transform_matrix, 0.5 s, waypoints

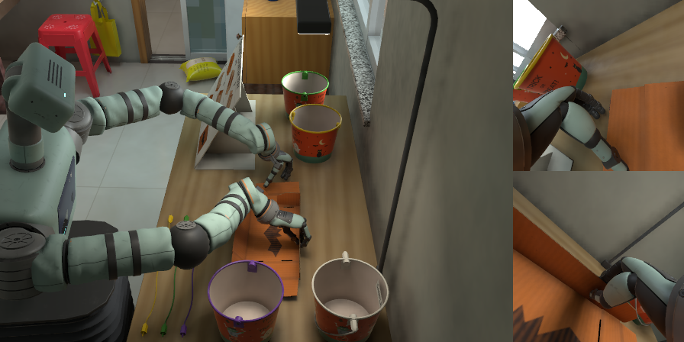R 663 30 44, 27 -8 -96, 91 -32 28, 0, tips 11 35 102, 18 41 105, 2 45 104. L 651 315 22, -7 -5 -100, -77 -63 9, 69, tips 11 25 96, 18 -56 105, 3 -57 105. Base. Camera 466 -904 1041, 7 78 -63, 100 -9 0
right matrix: 0.328 0.905 0.270 0.663 0.944 -0.320 -0.075 0.030 0.018 0.279 -0.960 0.044; gripper: 0.000; thumb: 0.011 0.035 0.102; index: 0.018 0.041 0.105; middle: 0.002 0.045 0.104
left matrix: 0.636 -0.768 -0.074 0.651 -0.772 -0.634 -0.051 0.315 -0.007 0.089 -0.996 0.022; gripper: 0.069; thumb: 0.011 0.025 0.096; index: 0.018 -0.056 0.105; middle: 0.003 -0.057 0.105
base: 0.000 0.000 0.000

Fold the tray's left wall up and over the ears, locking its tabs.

right matrix: 0.326 0.876 0.356 0.657 0.945 -0.313 -0.094 0.032 0.029 0.367 -0.930 0.059; thumb: 0.017 0.062 0.088; index: 0.015 0.020 0.094; middle: 0.004 0.034 0.098
left matrix: 0.636 -0.769 -0.065 0.648 -0.772 -0.634 -0.051 0.298 -0.002 0.083 -0.997 0.016; thumb: 0.011 0.026 0.096
